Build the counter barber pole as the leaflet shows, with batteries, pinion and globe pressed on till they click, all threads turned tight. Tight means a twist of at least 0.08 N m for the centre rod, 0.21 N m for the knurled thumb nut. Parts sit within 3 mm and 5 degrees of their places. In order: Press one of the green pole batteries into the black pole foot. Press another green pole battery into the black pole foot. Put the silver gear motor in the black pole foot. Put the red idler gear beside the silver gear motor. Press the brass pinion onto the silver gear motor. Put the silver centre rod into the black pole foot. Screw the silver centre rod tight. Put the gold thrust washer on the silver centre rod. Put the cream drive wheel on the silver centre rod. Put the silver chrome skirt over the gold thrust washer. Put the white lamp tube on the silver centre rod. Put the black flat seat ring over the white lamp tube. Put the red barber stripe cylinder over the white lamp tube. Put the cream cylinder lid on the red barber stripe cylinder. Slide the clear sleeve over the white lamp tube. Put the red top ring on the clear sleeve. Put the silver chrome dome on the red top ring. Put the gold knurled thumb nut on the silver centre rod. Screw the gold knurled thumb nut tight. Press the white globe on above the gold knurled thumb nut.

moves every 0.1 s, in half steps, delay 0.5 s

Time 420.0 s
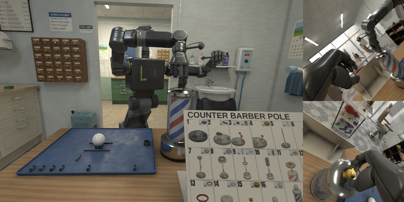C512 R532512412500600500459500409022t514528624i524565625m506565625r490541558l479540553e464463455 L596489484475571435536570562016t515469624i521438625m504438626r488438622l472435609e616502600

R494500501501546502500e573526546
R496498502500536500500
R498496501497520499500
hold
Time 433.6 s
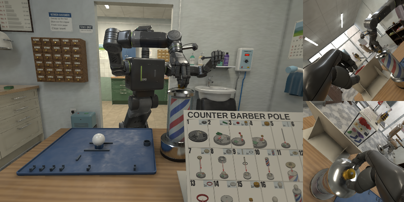C512 R532512413499600500538500407035t515522624i524572625m507572625r490540563l479538558e444466449 L596489483475571435536570562016t515469624i521438625m504438626r488438622l472435609e616502600

R496498502t500502499i499498499m500499499
R496498502500502500500t500508498i500495499m500496499r500500498l500500499
R496500502500522500500t500512496i499492498m500493498r500500497l501500497
R496498502500540500500t500513496
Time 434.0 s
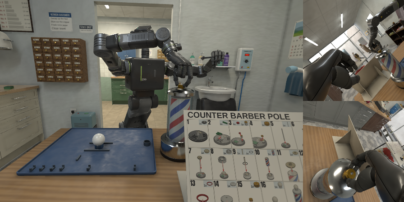C512 R532512412499600500580501439025t515526625i524567626m507566625r490540566l479539559e436473446 L596489483475571435536570562016t515469624i521438625m504438626r488438622l472435609e616502600

R496498502500570500500t500514496i499493498m500493497r500500497
R496498502500596500500t502513497r500500497l500500497
R498498501500616500500i499493498
R497498499500622500500r500500497e595458528
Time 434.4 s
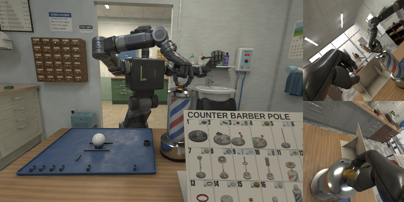C512 R532512412500600500582500442024t516527624i524566625m506566625r490540565l479539559e436474446 L596489483475571435536570562016t515469624i521438625m504438626r488438622l472435609e616502600

R496498500500624500500r500500497l500501498
R496498500499622503500
R496498502501624502500
R496498502501620502500m499493498r500501498l500501498
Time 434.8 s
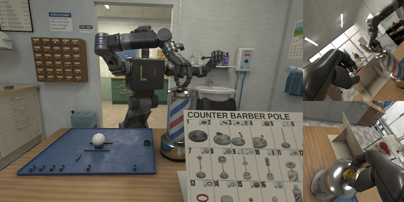C512 R532512413500600500537500407022t514528624i524565625m507566625r490540561l479539555e443467448 L596489483475571435536570562016t515469624i521438625m504438626r488438622l472435609e616502600

R496496502500600500500
R496496502498574501500
R495498503498554501500r499501499l500501499
R495500503501550502500e569528539
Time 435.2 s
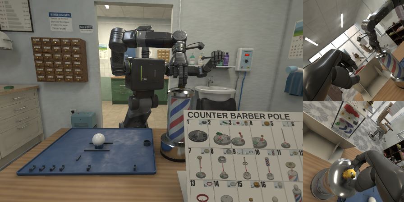C512 R532512412500600501468501405022t515528624i524565625m507565625r491540558l479540553e464464454 L596489484475571435536570562016t515469624i521438625m504438626r488438622l472435609e616502600

R495500503501546502500e573522550
R496496502500532500500t502514496r500502499
hold
hold
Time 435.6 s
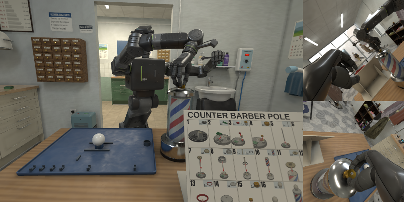C512 R532512412500600500417500445022t515528624i524565625m506565625r490541557l478541551e481469460 L596489483475571435536570562016t515469624i521438625m504438626r488438622l472435609e616502600

hold
hold
R496498502498494501500t500507498i499497499m500497499
R496500502497488499500t500501500i500499500m500499500
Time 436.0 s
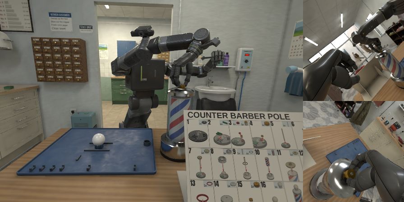C512 R532512412500600501407500464022t515528624i524565625m506565625r490543556l478542551e491472466 L596489484475571435536570562016t515469624i521438625m504438626r488438622l472435609e616502600

R496498502497474499500t500499500i500501500m500501500e461476477
R496498502500460500500t500499500i500502500m500502500e446478469
R496498500500434500500t499498500i500502500m500503500
R497498499500414500500t499498500i500503500m500503500e404466457
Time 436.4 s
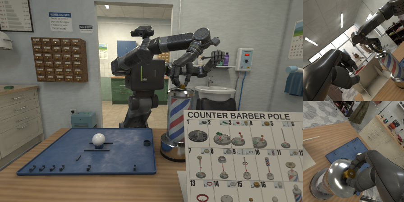C512 R532512412500600501407500464022t515528624i524565625m506564625r490543555l478542550e490472466 L596489483475571435536570562016t515469624i521438625m504438626r488438622l472435609e616502600

R496498502499402498500t499496500i500504500m500505500r500498504l500499503
R497498504502398499500i500504500r500499503
R496496502502398499500t500498500r500498507l501498506e399494464
R496498502502398499500r500499504l500499503
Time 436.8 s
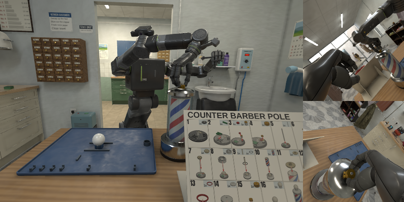C512 R532513413500600500416499446026t516525624i524567625m506566625r490543555l478542550e480467461 L596489484475571435536570562016t515469624i521438625m504438626r488438622l472435609e616502600

R498498501501398497500
R498498501499398498500r500500502l500500502
R496498502500398500500m501500500
R496500500500400500500t500503500i500497500m501497500r500500504l501499503
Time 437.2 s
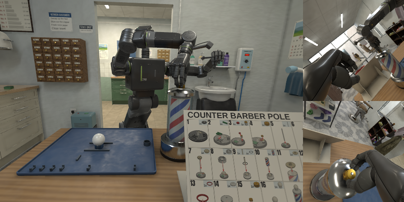C512 R532513412500600500473500404035t515522624i524572625m506572625r490541559l478540554e460462453 L596489484475571435536570562016t515469624i521438625m504438626r488438622l472435609e616502600

R497500499502408499500t500508500i500495500m500495500
R497500499501420497500t500507500i500495500m500495500
R497498499501444497500t500504500i500495500m500495500l500500501
R497498499502468499500t500499500i500495500m500498500
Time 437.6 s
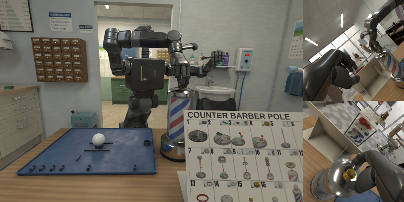C512 R532512413500600500538500408035t515521624i524572625m506572625r490541563l478540557e443466449 L596489483475571435536570562016t515469624i521438625m504438626r488438622l472435609e616502600

Rt500502499i500499499
R496500502500502500500t500509498i499498499m500497499r500500498l500500499
R496500502500520500500t500514497i499496499m500495498r500500497l501500497
R496498502500540500500t500511497i499496499m500496498
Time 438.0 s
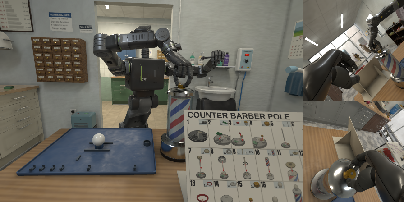C512 R532512413500600500580500439025t515527625i524567625m506567626r490541566l479539559e436473446 L596489483475571435536570562016t515469624i521438625m504438626r488438622l472435609e616502600

R496498502500570500500t501510498r500500497l501501497
R498498501500598500500m500495498r500500497l501501497e549448520
R498498501500614500500i499495499
R497498499500622500500r500500497l500500498
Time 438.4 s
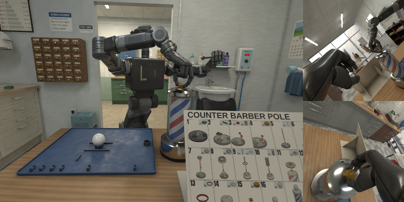C512 R532512412500600500580500440023t515528624i524566625m506566625r490541565l478539559e435474446 L596489483475571435536570562016t515469624i521438625m504438626r488438622l472435609e616502600

R497498499498624501500t502511497m499494498l500500498
R497498499498624501500t502513497i499494499m499493498r500500497l500500498
R496498500498624501500t502514496i499494498r500501497l500501498
R496498500501620502500
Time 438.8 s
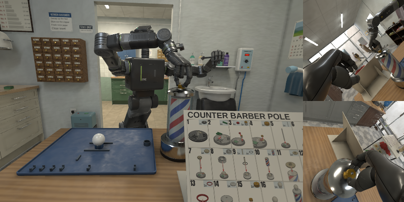C512 R532513413500600501537501407023t514528624i524566625m506566625r490541561l479540555e443466449 L596489483475571435536570562016t515469624i521438625m504438626r488438622l472435609e616502600

R496498502501602502500l500501499
R496498502500578500500t502512497i499495499m500495498r499501499l500501499
R495498503500558500500t502510498i499496500m500496499
R494500501501552502500i499496499r499501499e570530540
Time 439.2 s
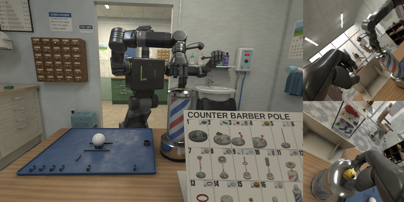C512 R532512412501600499459500409022t514528624i524565625m506566625r490541558l479540552e464463454 L596489484475571435536570562016t515469624i521438625m504438626r488438622l472435609e616502600

R495500503501546502500r500501499e575524549
R496498502500528500500t502512497
Rt502514496i500495499m500496498
Rm500495498
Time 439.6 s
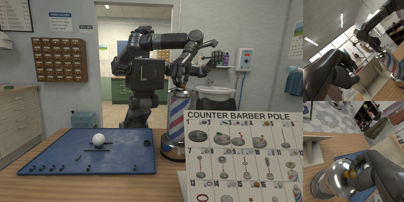C512 R532512412500600499416500445023t515528624i524566625m506566625r490542556l478541551e481469460 L596489483475571435536570562016t515469624i521438625m504438626r488438622l472435609e616502600

Rt501509498i499495499m500496498
Ri499496499
R496498502498498501500t500504499i500498499m500498499
R496498502498492501500t500501500i500501500m500501500
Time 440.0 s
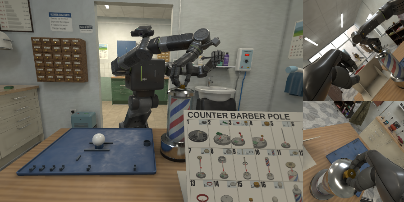C512 R532513413500600500407500464022t515528624i524566625m506566625r490543556l478542551e490472466 L596489484475571435536570562016t515469624i521438625m504438626r488438622l472435609e616502600

R496500500500478500500t500499500m500501500
R494500501500464500500t500499500i500502500m500502500e448478468
R496500500500442500500t500498500i500503500m500503500e425480455
R496496502499420498500t500497499i500504500m500504500
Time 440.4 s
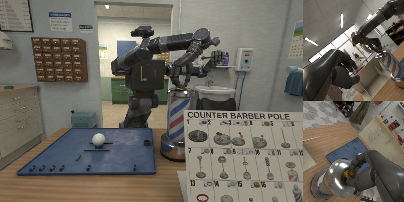C512 R532513412500600500407500463023t515527624i524566625m506566625r490543556l478542551e490472466 L596489483475571435536570562016t515469624i521438625m504438626r488438622l472435609e616502600

R497496499501404497500t499496499i500504500m500504500r500500503l500499504
R496496502502392499500t499497500r500499504l500499503
R497498504502384499500r500498507l501498506e385492460
R497498504500380500500r500499504l500500503
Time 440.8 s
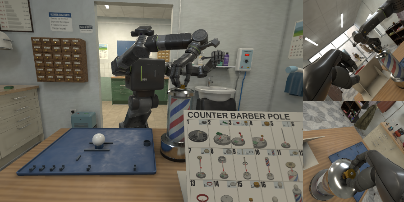C512 R532513412499600499417499444028t516525625i524568625m506568625r490543556l478542551e481468461 L596489484475571435536570562016t515469624i521438625m504438626r488438622l472435609e616502600

R496498502499380498500m501500500r500501503l500500503
R498500501500378500500r500500502l500500502
R498498501502386499500t500505500i500496500m500496500r500499504l501499503
R497498499502400499500t500506500i500490500m500495500
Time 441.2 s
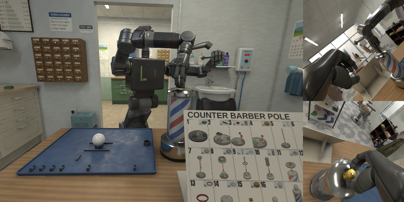C512 R532513412500600500480500402036t515521624i524572625m506572625r490541561l479540556e461463453 L596489484475571434536570562016t515469624i521438625m504438626r488438622l472435609e616502600

R497498499501422497500i500495500r500499502
R497500499501450497500t500505500m500495500
R498500501501474497500t500500499i499501500m500495500
R496500502502494499500t500502500i499498500m500499500
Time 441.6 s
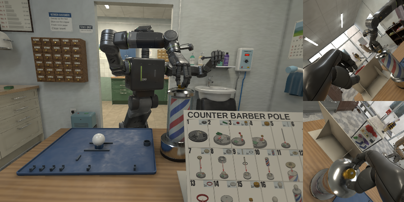C512 R532512413499600500554500416031t515523624i524570625m506570625r490541565l479539559e441468448 L596489483475571435536570562016t515469624i521438625m504438626r488438622l472435609e616502600

R496500502500508500500t500508498i499495499m500498499r500500498l500500499
R496500502500526500500t500512497i499494498m500497498r500500497l500500497
R496500502500548500500t500510497l501500497
R496500502502578499500t501510498i499494499m500495499r500500497
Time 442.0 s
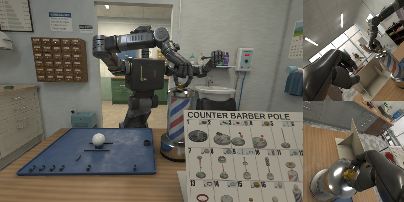C512 R532512412500600500577500436025t515526625i524567625m506566626r490540566l479539560e436473446 L596489483475571435536570562016t515469624i521438625m504438626r488438622l472435609e616502600

R497498499500602500500t502509498m500495498r500500497l501501498e565454521
R497498499500616500500t502510498m500494498l500500498
R497498499498618501500t503512497i499493498r500500497l500500498
R496498500500618500500t503513497i499492498m499494498r500500497l500500498
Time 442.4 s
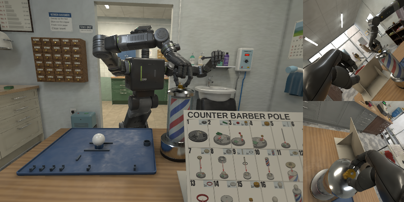C512 R532513413501600500562500422023t514528624i524566625m506566625r490540564l479539557e437471446 L596489483475571435536570562016t515469624i521438625m504438626r488438622l472435609e616502600

R496498500501618502500t503514496m499493498l500501498
R496498502501618502500r500501497l500501498
R496498502499608503500t501513496i499494498m500495498l500501498
R496498502498586501500t501510498i499495499m500497499
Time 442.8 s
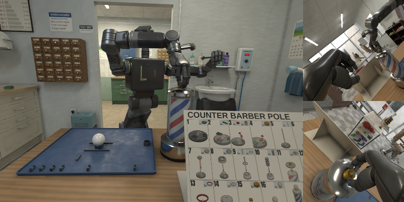C512 R532513412501600500494500400023t515528624i524565625m507566625r490540560l479539555e451464450 L596489484475571435536570562016t515469624i521438625m504438626r488438622l472435609e616502600

R496498502500564500500r499501499l500501499
R495500503500554500500l500501499
R495502503500550500500r500501499e576520547
R496498502500536500500t502512497r500502499
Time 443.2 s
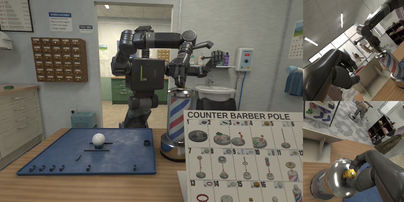C512 R532513412500600500434500425022t515528624i524565626m506565625r490541557l479541552e473466457 L596489483475571435536570562016t515469624i521438625m504438626r488438622l472435609e616502600

Rt501513497i499494498m500496499
Rt501512497
Rt501510497m500496498
hold
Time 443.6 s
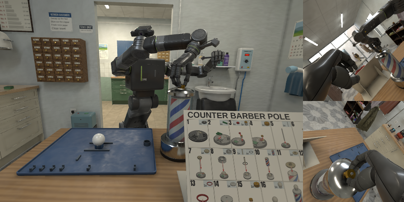C512 R531513413500600500410500457023t515527624i524565626m506565625r490542556l478542551e486471463 L596489483475571435536570562016t515469624i521438625m504438626r488438622l472435609e616502600

hold
hold
hold
R495496503
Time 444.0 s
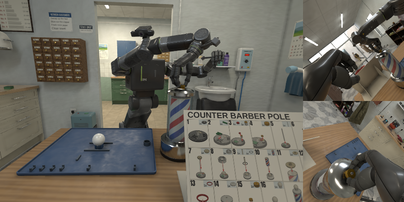C512 R532513412500600500407500464022t515528624i524565626m506565625r490543556l478542551e490472466 L596489483475571435536570562016t515469624i521438625m504438626r488438622l472435609e616502599

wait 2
R496498502500496500500t501509498i499495499m500497499
R496498502500488500500t500504500i500498500m500499500
R496498502500474500500t500499500i500501500m500501500
R495500503500460500500t500499500m500501500e445476468
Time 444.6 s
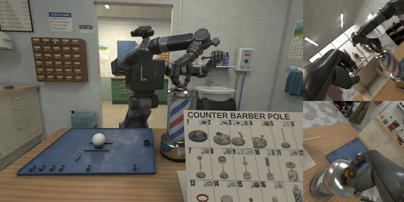C512 R532513412500600500407500464023t515527624i524565625m506565625r490543556l478542551e490472466 L596489483475571435536570562016t515469624i521438625m504438626r488438622l472435609e616502599

R496500500499434498500t499498500i500502500m500502500e419474452
R497498499499412498500t500498500i500502500m500503500
R496496500499398498500t500496500i500504500m500504500
R496498505502394499500t500496500
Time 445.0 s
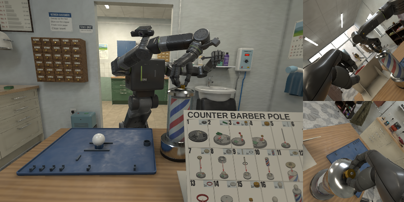C512 R532513413500600500410500457024t516527625i524566626m506565625r490543556l478542551e487469464 L596489484475571435536570562016t515469624i521438625m504438626r488438622l472435609e616502600

R497498504502394499500t500498500i500504500m500502500r500499502l500499501e394496465
R499498503502394499500m500502500r500498504l500498504
R497498499500394500500r500497505l501497504
R496498500499396498500t500504500i499495500m501498501r500498508l501498508
